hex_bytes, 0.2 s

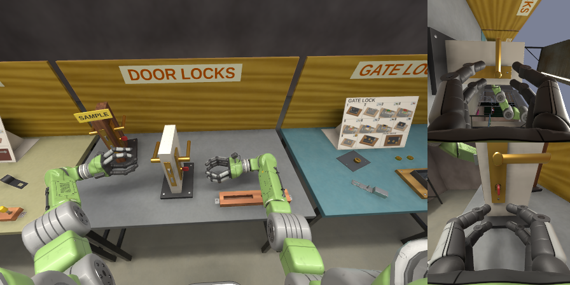R -21 622 441, -99 16 -4, -4 0 100, 26, tips 18 -21 146, 18 21 147, -18 21 147, -18 -21 146. L -339 536 441, 92 0 38, 0 -100 0, 46, tips 19 31 147, 18 -31 147, -18 -31 146, -18 30 146. Base. Head -3 45. Camera 743, 0 71 71, 100 0 0

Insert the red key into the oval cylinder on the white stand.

done
